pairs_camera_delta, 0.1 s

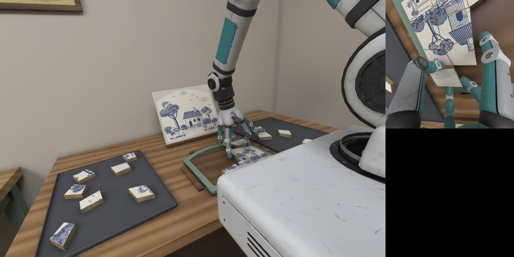R 178 56 710, 33 90 28, -61 -2 79, 47, tips 0 -31 146, 89 -29 145, 18 25 146, -19 26 146, -89 -29 145. Base. Camera 341, -9 -94 -34

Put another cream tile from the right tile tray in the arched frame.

position x=+0 y=+0 z=+0 grip=-15 thumb thumb_x=+0 thumb_y=+1 thumb_z=+0 index index_x=+0 index_y=+0 index_z=+0 middle middle_x=-1 middle_y=+0 middle_z=+0 ring ring_x=+2 ring_y=-2 ring_z=-1 little little_x=+0 little_y=+0 little_z=+0 | base forward=+0 left=+0 turn_left=+0.0
